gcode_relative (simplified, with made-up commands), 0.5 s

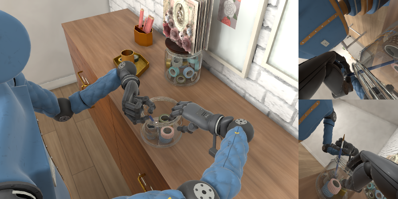R 555 12 890, -23 59 -77, -28 72 64, 21, tips 17 25 124, 25 64 125, 6 61 125, -15 71 121. L 470 42 940, 37 -93 -6, 92 36 12, 1, tips 16 -31 107, 25 -54 109, 6 -45 65, -13 -42 58. Camera 208 -477 1514, 34 67 -65, 88 -48 -3

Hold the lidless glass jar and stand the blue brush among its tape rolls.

T1 G91 G1 X0.0 Y0.0 Z0.0 A0.0 B0.0 C0.0 S6.0
T1 M100 (thumb) -0.4 -1.7 0.1
T1 M100 (index) 0.0 1.1 0.0
T2 G91 G1 X-0.3 Y0.9 Z0.3 A0.0 B0.0 C0.0 S14.9
T2 M100 (thumb) 1.1 6.8 0.2
T2 M100 (index) 1.8 -14.1 0.0
T2 M100 (middle) 0.0 1.3 8.4
T2 M100 (ring) 0.1 1.3 8.3
